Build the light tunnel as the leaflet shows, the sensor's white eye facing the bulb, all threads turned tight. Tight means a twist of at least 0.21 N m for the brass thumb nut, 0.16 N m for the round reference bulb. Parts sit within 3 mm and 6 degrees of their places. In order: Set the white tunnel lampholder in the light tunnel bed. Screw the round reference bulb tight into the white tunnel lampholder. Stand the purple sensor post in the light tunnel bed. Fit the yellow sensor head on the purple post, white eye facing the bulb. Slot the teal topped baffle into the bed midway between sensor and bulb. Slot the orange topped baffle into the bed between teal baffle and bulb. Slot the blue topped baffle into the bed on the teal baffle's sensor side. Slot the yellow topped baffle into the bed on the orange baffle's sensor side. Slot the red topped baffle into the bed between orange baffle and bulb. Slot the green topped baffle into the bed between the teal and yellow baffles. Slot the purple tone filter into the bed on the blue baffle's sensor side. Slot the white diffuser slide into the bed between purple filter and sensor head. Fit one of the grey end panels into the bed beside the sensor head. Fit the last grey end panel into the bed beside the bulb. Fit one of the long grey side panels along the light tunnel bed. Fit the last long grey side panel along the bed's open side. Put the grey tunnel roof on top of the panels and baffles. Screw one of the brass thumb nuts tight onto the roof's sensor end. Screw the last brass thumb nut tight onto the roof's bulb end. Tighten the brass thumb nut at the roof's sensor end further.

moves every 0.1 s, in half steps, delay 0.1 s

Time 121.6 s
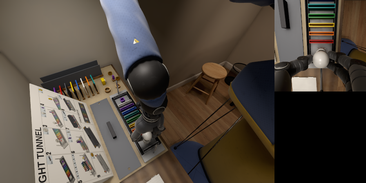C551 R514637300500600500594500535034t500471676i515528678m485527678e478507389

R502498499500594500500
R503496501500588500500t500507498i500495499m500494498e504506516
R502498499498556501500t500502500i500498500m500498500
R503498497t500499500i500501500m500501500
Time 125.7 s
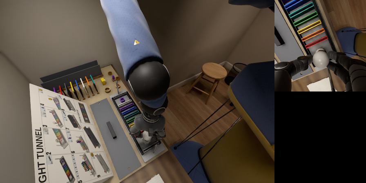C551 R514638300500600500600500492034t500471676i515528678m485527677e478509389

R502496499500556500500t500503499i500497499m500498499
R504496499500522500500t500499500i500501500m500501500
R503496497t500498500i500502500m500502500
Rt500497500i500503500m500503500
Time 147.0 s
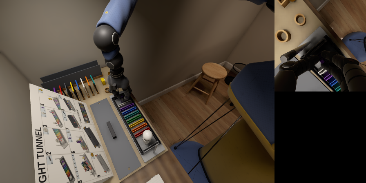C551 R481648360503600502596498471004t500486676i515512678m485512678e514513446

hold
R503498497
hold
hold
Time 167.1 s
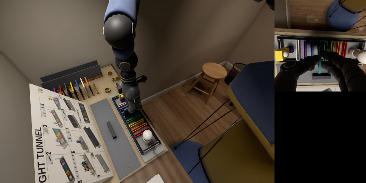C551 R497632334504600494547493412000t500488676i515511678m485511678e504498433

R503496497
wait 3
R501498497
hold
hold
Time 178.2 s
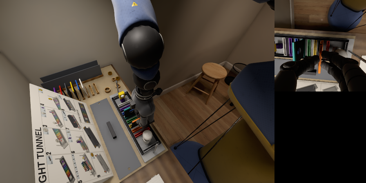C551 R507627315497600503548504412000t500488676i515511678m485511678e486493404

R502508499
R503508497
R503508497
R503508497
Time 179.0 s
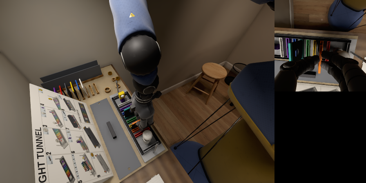C551 R507632315497600504548504413000t500488676i515511678m485511678e485497403

hold
hold
Rt500509497i500492497m500493498
Rt500499500i500499500m500499500
Rt500499500i500502500m500501500
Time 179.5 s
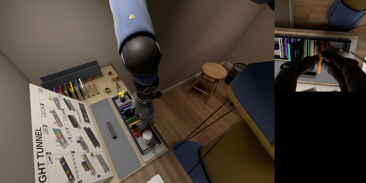C551 R508632315497600504548504413000t500488676i515511678m485511678e485497403

Rt500498500i500502500m500502500
Rt500500499m500502499
hold
hold
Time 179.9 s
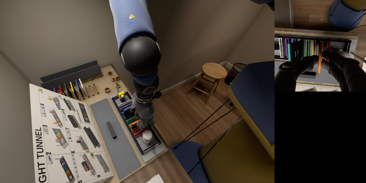C551 R508632315497600504548504412005t500485676i515513678m485513678e485497403

hold
hold
Rt500503501i500495500m500497501
hold
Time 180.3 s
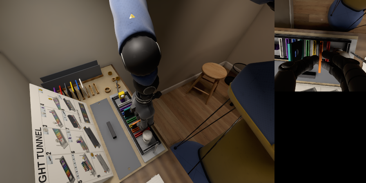C551 R508632315497600504548504412005t500485676i515513678m485513677e485497403

Rt500498501i500495500m500496501
Rt500503498i500497498m500498498
Rt500510495i500492496m500493496
Rt500519491i500488494m500489494
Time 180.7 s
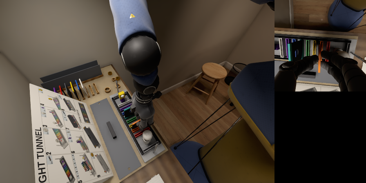C551 R508632315497600504548504412003t500485676i515510678m485511678e485497403

Rt500519491i500487494m500488494
Rm500487495
Rt500517492i500486494
hold
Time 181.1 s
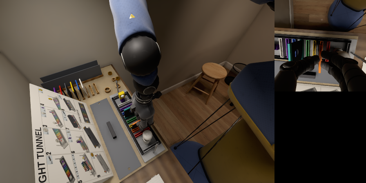C551 R508632315497600504548504412000t500488675i515510678m485511677e485497403

hold
R501486497
R502472499
R502466499
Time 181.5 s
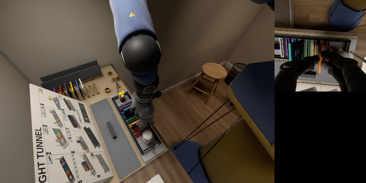C551 R507630315497600503548504412000t500488675i515510678m485511677e485497403

R502468499497500499500e516476520
R498478501494500494500e525490546
R492488503488500491500e535508568
R491494505486502492500
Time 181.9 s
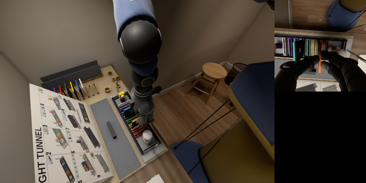C551 R507625315500600500548500412000t500488675i515510678m485511677e488492407

R493494505486502492500
R498496501492500495500
hold
hold
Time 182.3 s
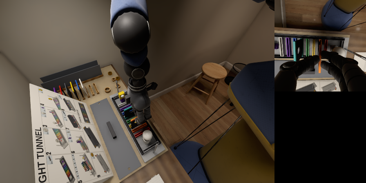C551 R506625316505600492548491412000t500488675i515510678m485511677e494495419

hold
R502498499
R503498501
R503498501
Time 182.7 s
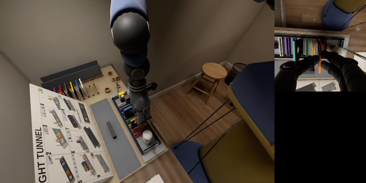C551 R505625316505600492548491412000t500488675i515510678m485511677e494495419

R503500501
hold
hold
hold
R505498496
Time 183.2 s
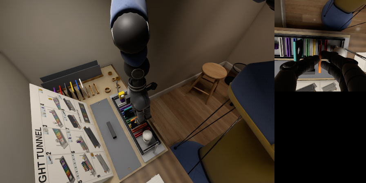C551 R506625317505600492548491412000t500488675i515510678m485511677e494495420

R508500493501502502500
R509502490499504503500
R509502490498504501500
R508504493500504500500
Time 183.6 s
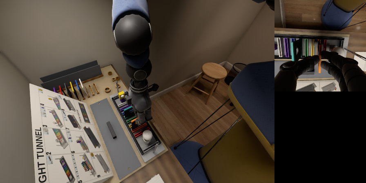C551 R506626316503600492546491412000t500488675i515510678m485511677e493496419

R505506496
R503508497
R503508497
R501508497
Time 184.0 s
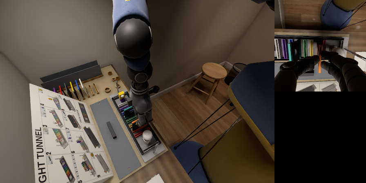C551 R507628315504600492545491411000t500488675i515510678m485511677e493497418

R502508499
R502508499
R503508497
R503508497
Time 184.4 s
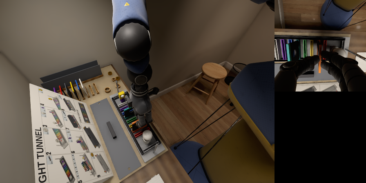C551 R507630315503600492545491411000t500488675i515510678m485511677e492499418

R503508497
R501506497
hold
R504498499
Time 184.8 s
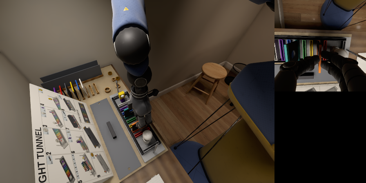C551 R507632315504600492545491411000t500488675i515510678m485511677e492501417

hold
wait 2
R501498497
R501496496
R502496495
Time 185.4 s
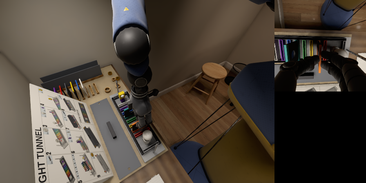C551 R507632315503600492545491411000t500488675i515510678m485511677e492501417

hold
R503498497
hold
Rt500513495i500490496m500490496
Rt500504499i500496499m500497499
Rt500499500i500501500m500501500
Rt500498500i500502500m500502500
hold
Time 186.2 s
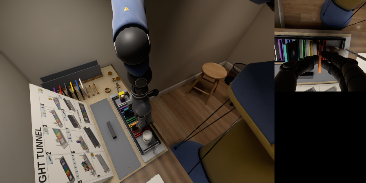C551 R507632315503600492545491411003t500486676i515511678m485512678e491501417

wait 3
R502494499t500495500i500506500m500505500
R502488499t500493500
R503480497t500495500e506484511
R500474500t500499500i500503500e509482507
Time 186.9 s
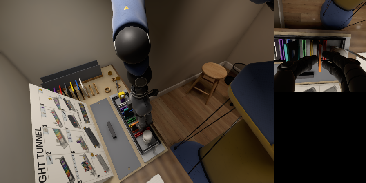C551 R507631315503600492545491411012t500481676i515516678m485516678e492500417

R488468509500508500500e519478523
R471466519500516500500t500503501i500497500m500497501
R440474539500530500500t500501500i500498500m500499500
R414490557502544499500t500506498i500493498m500494498
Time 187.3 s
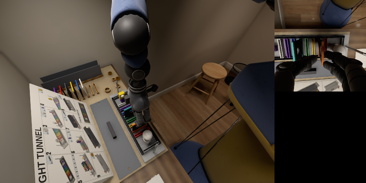C551 R504625317503600491540491409015t500481676i515518678m485518678e495495421

R401496566502550499500t500503499i500498499m500497499e545502560
R401496566503550501500t500508498i500494498m500493498e540500551
R402494563503550501500t500499501i500500501m500501501e532504542
R399494562503550501500t500504499i500496499m500497499e528504537
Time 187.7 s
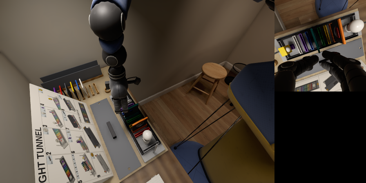C551 R484624330501600492507492401005t500485675i515514677m485513677e504495432

R400498564503550501500t500496502i500503501m500503501e524506530
R401500566503552501500e516512520
R400494564501552502500e511510513
R400496564501550502500e504510505
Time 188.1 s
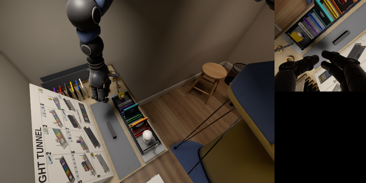C551 R462624345499600493469493405006t500485676i515513677m485513677e508496438

R400498564503550501500e497512499
R402498563503550501500e494510496
R403500561503550501500e487514488
R405500560503548501500e484512485
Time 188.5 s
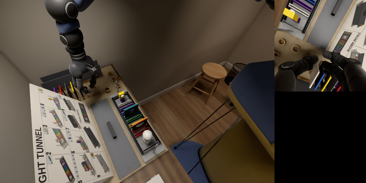C551 R440624360497600495436494423009t500483677i515515678m485514678e508497438

R414504555503544501500e480514480
R427510546501536502500e480518480
R455522527501524502500e484522485
R477528513501512502500
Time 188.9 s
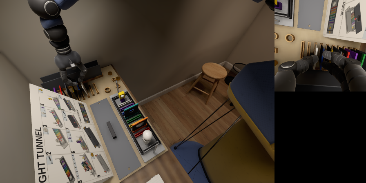C551 R421626372496600496415495447009t500483677i515515678m485514678e505500435

R494520502
hold
R503496497501500502500
hold
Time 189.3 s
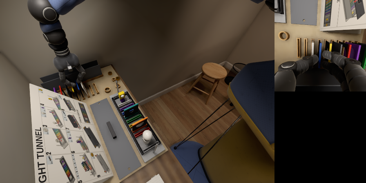C551 R417630374496600497412495452009t500483677i515515678m485514678e503502434

R501498497
R501510496503500501500
R502522493
R502522495
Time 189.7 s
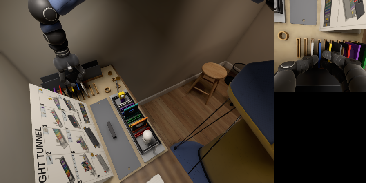C551 R417631374495600497412495452009t500483677i515515678m485514678e503503433

R503514497
R504504499
hold
Rt500505500i500497501m500497501
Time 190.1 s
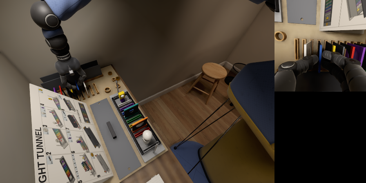C551 R417635374495600498412495452009t500483677i515515678m485514678e502505432

Ri500496501m500496501
Rt500505500i500495500m500495500
Rt500501500i500494500m500499500
Rt500507496i500494497m500494497
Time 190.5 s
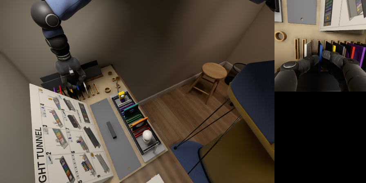C551 R417635374495600498412495452003t500487677i515513679m485512679e502505433

Rt500515493i500490495m500489495
Rt500521490i500486493m500485493
hold
Rt500519491
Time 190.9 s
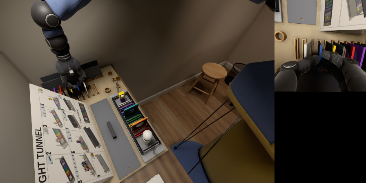C551 R417635374495600498412495452000t500488676i515511678m485511678e502505433

Rt500518491
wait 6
R502472499
R501446497e502478499
R494418494500496500500e500462494
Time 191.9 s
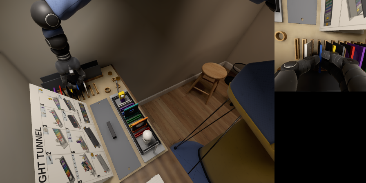C551 R417633374495600498412495452000t500488676i515511678m485511678e502504433

R491406486502486499500e498456490
R515434471502466499500e500468494
R550476456502446499500e505482502
R583498453502438499500e514492514
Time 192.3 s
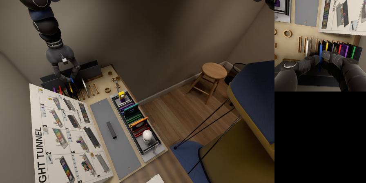C551 R417617371495600497419494442000t500488676i515511678m485511678e504495433

R605498455500438500500e525494527
R617496458500440500500e528494530
R618498457499440498500e524496525
R616498456499442498500e520498520
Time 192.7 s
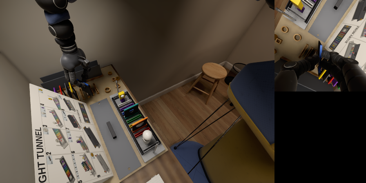C551 R437617361496600496453495412000t500488676i515511678m485511678e509493438

R614498456501442497500e517498517
R617500458501440497500e513498512
R617502458501440497500e510498511
R614502456499442498500e506500506
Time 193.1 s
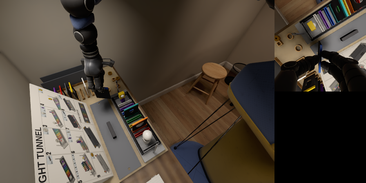C551 R461618352498600496495495400000t500488676i515511678m485511678e512491442

R610506458499444498500e500504500
R601508463501450497500e495504498
R586514469501458497500e488510491
R556524478499472498500e492518495
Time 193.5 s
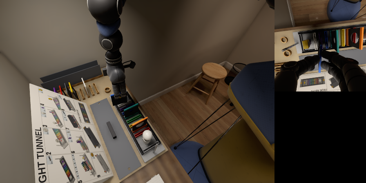C551 R484619344500600495535496406000t500488676i515511678m485511678e512491441

R528532488499486498500e492522496
R511522496
R503504497
hold
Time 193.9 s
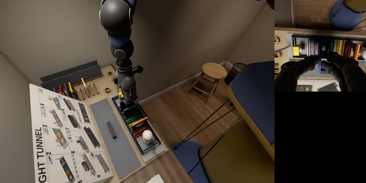C551 R492625341502600496547495412000t500488676i515511678m485511678e509493439

hold
hold
R505500496497500499500
R509502495
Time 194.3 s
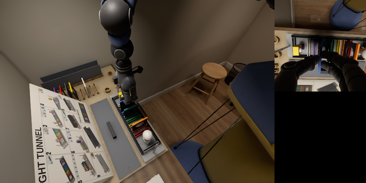C551 R492625341502600495547495412000t500488676i515511678m485511678e509493439

R511504494497500497500
R511504494495500498500
R507504495
R505506496
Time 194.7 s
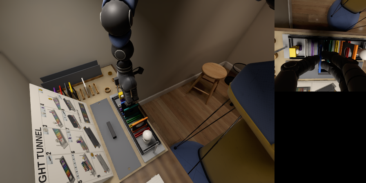C551 R493626340504600492547492412000t500488676i515511678m485511678e511495440

R503508497
R503510497
R501508497
R501508497
